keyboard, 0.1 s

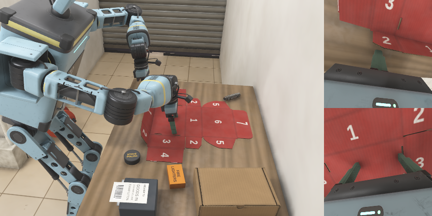R 63 782 994, 18 98 -2, -9 0 -100, 109. L -77 752 1224, 15 98 -15, -11 -14 -98, 0. Base. Camera 799, 0 58 82, 100 -1 0

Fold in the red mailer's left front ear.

L> d17 f2 w2
